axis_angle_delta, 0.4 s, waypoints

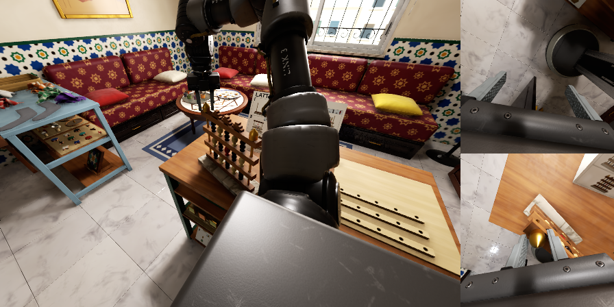R 464 -570 1063, 0 0 -100, -80 -60 0, 36. L 376 87 974, 0 0 -100, -98 -22 0, 110. Base. Head -62 40. Camera 91 -76 1339, 36 -68 -64, -88 -47 0

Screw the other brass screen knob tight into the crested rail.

right position: 0.0 0.0 0.1; rotation: 0.00 0.00 1.00 51.4
left position: 0.0 0.0 0.0
base: 0.0 0.0 0.0
head: 0.1 0.0
